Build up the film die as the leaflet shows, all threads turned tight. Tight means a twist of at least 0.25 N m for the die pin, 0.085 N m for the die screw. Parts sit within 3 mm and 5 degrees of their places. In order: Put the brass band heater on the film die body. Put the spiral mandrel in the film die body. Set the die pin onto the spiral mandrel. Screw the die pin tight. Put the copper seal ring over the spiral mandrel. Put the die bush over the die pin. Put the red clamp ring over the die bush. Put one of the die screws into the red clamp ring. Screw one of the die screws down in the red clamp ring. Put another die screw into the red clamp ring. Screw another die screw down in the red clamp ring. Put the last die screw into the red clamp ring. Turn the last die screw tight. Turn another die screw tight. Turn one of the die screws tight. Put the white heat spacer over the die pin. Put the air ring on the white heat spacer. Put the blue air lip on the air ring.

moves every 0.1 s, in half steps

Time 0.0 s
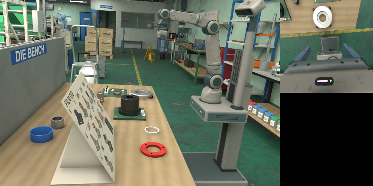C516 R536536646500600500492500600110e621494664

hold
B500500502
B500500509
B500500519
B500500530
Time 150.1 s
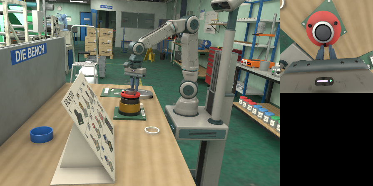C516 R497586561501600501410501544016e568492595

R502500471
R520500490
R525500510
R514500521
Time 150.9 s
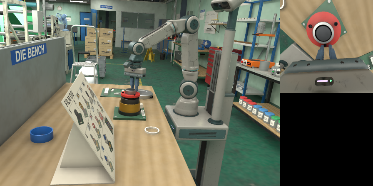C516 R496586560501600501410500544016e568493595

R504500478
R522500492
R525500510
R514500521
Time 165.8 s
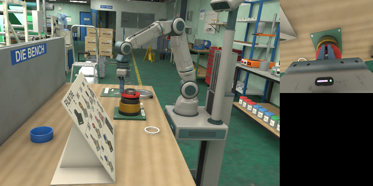C516 R480586549500600500504500600009e549497593

R500500503500528500500
R500500503500558500500
R502500504500572500500
R502500504500568500500
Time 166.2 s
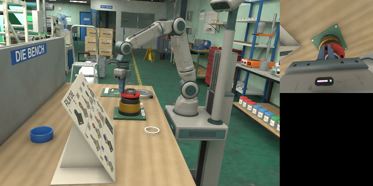C516 R480586549500600500542500591009e550497592

R502500501500542500500
R500500500500516500500
hold
hold
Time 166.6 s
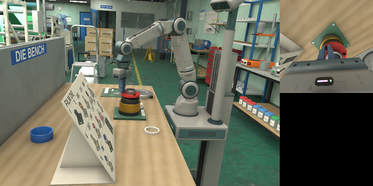C516 R480586549500600500553500585008e551496592

R500500500500500500510
R500500500500500500505
R500500500500492500500
R498498499500458500500
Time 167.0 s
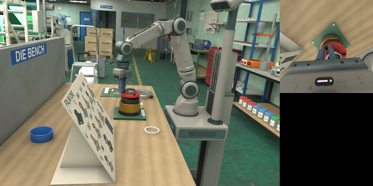C516 R480585549500600500549500587013e551496592

R498500496500420500500
R498500496500400500500
R500500497500396500500
R501498496500396500500e491504515
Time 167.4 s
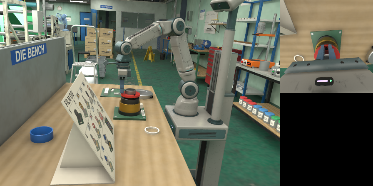C516 R480585548500600500481500598013e549497593

R501500496500400500500
R501500498500424500500
R501500498500452500487
R501500498500478500500
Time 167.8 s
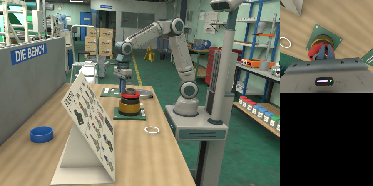C516 R480585548500600500438500578009e548497595

R500500500
hold
R500500500500508500500
R499500502500546500500
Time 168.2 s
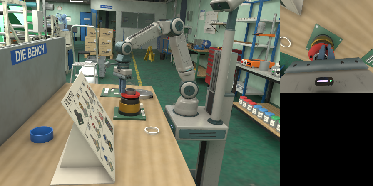C516 R480585548500600500441500581009e548497595

R499500504500588500500
R498500506500610500500
R499500507500614500500
R501500506500616500500
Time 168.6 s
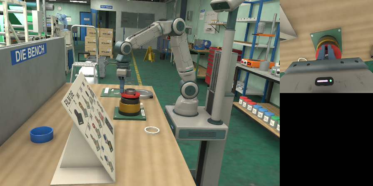C516 R480585549500600500514500599009e550497593

R501500506500608500500
R500500503500570500500
R500500503500528500500
R500500500
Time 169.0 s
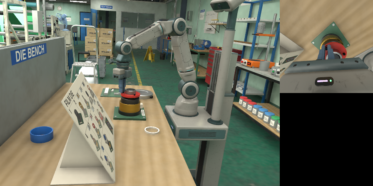C516 R480585549500600500553500585008e551497592

hold
R500500500500500500510
R500500500500500500506
R500496500
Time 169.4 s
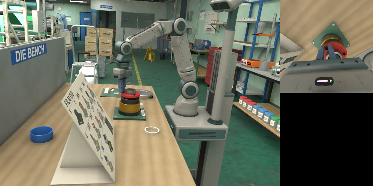C516 R480585549500600500553500585014e551497592

R500478500
R503458500500500500504
R512448494500502500500
R525452487500504500500
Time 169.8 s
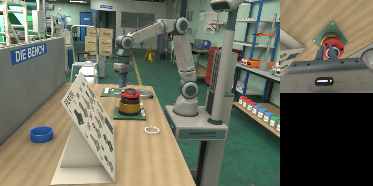C516 R482577549500600500554500584018e554496592

R553470471500510500500
R575494459500514500500
R576524461500514500500
R560546468500512500500
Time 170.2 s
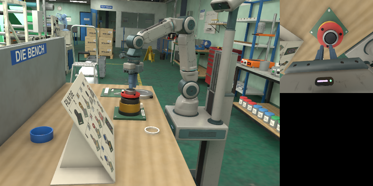C516 R495578541500600500561500579018e563494591

R534552483501508498500
R513542493
R501524498
hold
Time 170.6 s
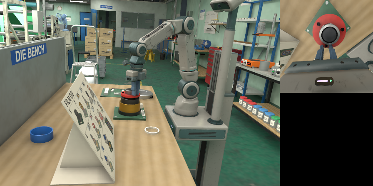C516 R498585539500600500563500577018e562494590

hold
hold
R500500503499478502495
R500502503499458502500
R500502503500454500500
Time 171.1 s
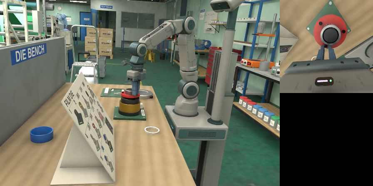C516 R499585540499600500551500586013e563494591

R499500502500464500487
R499500502500478500500
R500500500500498500500
R498500499500540500500
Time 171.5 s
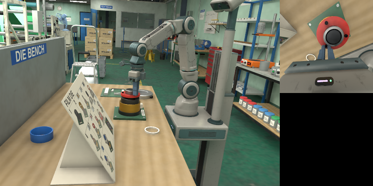C516 R498585540500600500537500593008e562494591

R497500498500578500500
R497500498500596500500
R497500498500594500500
R498500499500560500500
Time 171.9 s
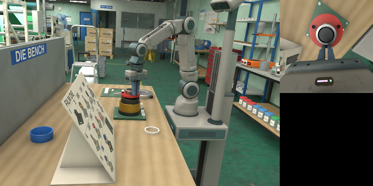C516 R498585539500600500583500556008e562494590

R500500500500524500500
hold
hold
R497500500500528500500
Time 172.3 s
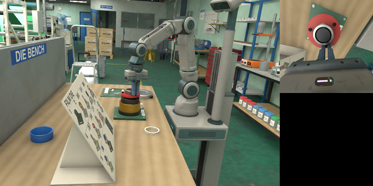C516 R498585539500600500589500546008e562494590

R497500500500558500500
R497500500500572500500
R497500500500566500500
R497500500500542500500
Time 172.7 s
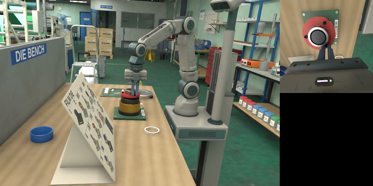C516 R497586539500600500600500504008e562494589

hold
hold
R500500500500500500500
hold
R500500500500500500510
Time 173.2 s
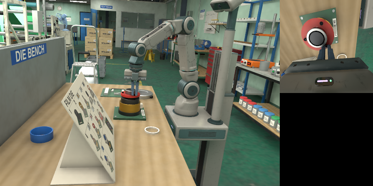C516 R497586539500600500600500497008e562494589

R499500502500500500505
hold
hold
R501500498500494500500
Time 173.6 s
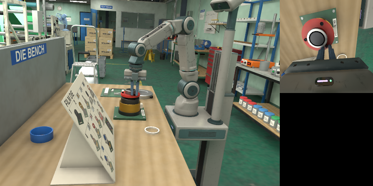C516 R497586539500600500600500497013e562494589

R503500500500458500500
R504500501500420500500
R506498502500400500500
R505498504500396500500
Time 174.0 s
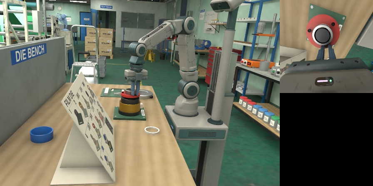C516 R498585540500600500587500550013e562494590

R503500502500396500500
R502500504500400500500
R502500504500424500500
R502500501500452500487
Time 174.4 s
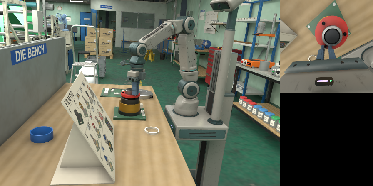C516 R498585540500600500541500591013e563494590

R500500500500478500500
hold
hold
R500500500500504500500
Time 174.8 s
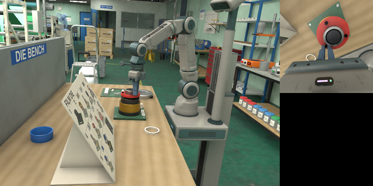C516 R498585540500600500536500593008e563494590

R500500500500526500500
R498500499500550500500
R498500499500562500500
R498500499500558500500
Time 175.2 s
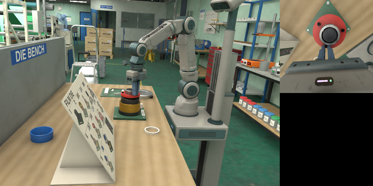C516 R498585540500600500565500576008e563494590

R498500499500538500500
hold
hold
hold
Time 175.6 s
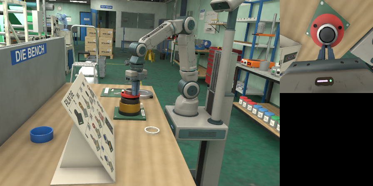C516 R498585540500600500573500568008e562494590

R498500499500528500500
R498500499500558500500
R497500500500572500500
R497500500500568500500
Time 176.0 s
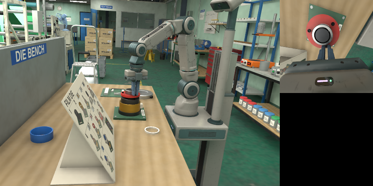C516 R498585539500600500594500535008e562494590

R497500500500544500500
hold
hold
hold
R500500500500500500510
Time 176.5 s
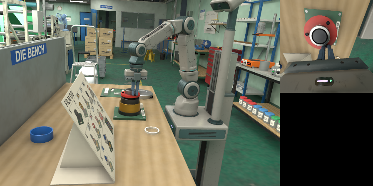C516 R497585539500600500597500522008e562494589

R500500500500500500505
hold
hold
R502500501500474500500e497500508
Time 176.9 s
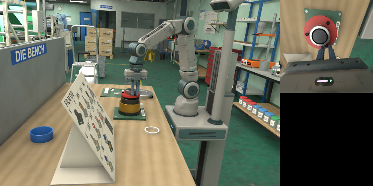C516 R497585539500600500598500522013e562494589

R503500502500428500500
R504500505500394500500
R506500502500382500500
R503500502500398500500
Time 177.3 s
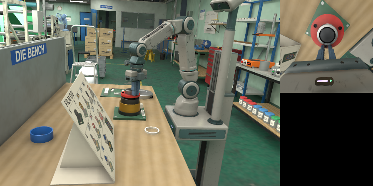C516 R498586540500600500565500576013e562494591

R500500503500430500500
R500500503500464500487
R502500501500486500500
R500498500
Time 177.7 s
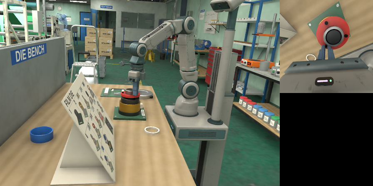C516 R498586540500600500536500593008e562494591

hold
R500500500500526500500
R498500499500570500500
R497500498500602500500
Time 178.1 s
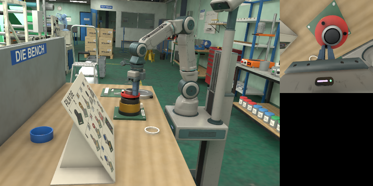C516 R498586540500600500555500584008e562494591

R497500498500614500500
R496500499500616500500
R496500499500616500500
R496498499500590500500
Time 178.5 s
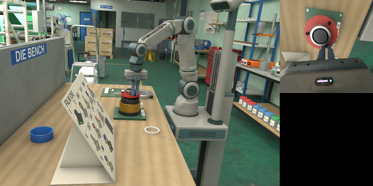C516 R497586539500600500599500517008e562494590

R497498500500546500500
hold
hold
R500498500500500500510
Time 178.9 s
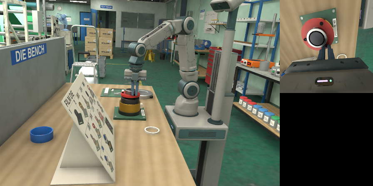C516 R497586539500600500600500497008e561494590

R500498500500500500506
hold
hold
R500498500
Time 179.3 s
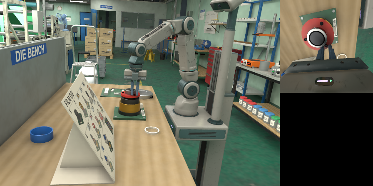C516 R497585539500600500600500497014e562494590

R500480500
R501460498500500500540
R507456491500494500540
R515468474500482500540
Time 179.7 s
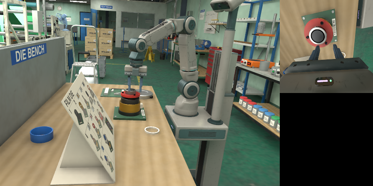C516 R498579539500600500600500498054e564494590

R529492446500462500538
R541514425500446500500
R544530418500432500500
R544536420500426500500
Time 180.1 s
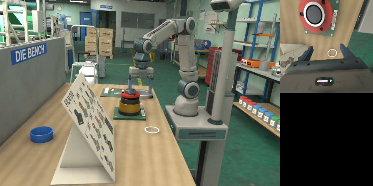C516 R505580525500600500594500533092e561494587

R542540426500424500500
R540542429500424500500e456514476
R538548431498424499500
R536556434498424499500
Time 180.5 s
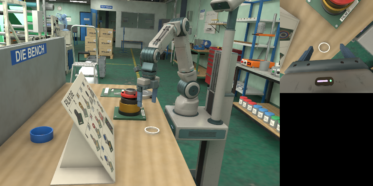C516 R513589510500600500563500578092e552497581

R535570436498428499500
R531576443500436500500
R520570465500458500500
R509552485499478502500
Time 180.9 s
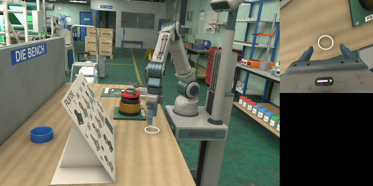C516 R520604499500600501523499597092e542503572

R502528497
hold
hold
hold
hold
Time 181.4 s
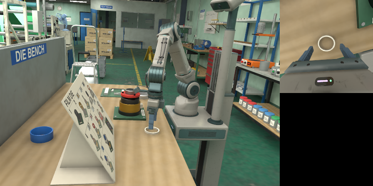C516 R520608498499600500520500598092e541504571

R499514502
R499528502
R499536502
R500532500
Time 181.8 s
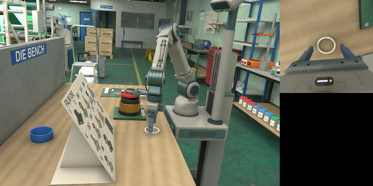C516 R520613498499600500520500598092e539506569

R500522500
R500514500
hold
hold
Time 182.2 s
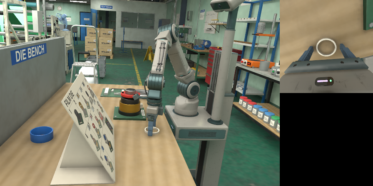C516 R520616498499600500520500598092e538507568

R500500500
R500500500501500498460
R500500500501500498460
R500500500500498500460
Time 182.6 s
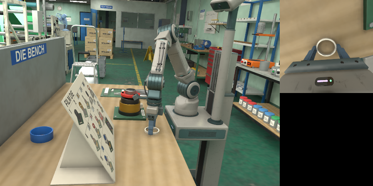C516 R520616498500600501520499598068e538507568

R502500501500498500490
R502500501500500500490
R500500500500500500490
hold
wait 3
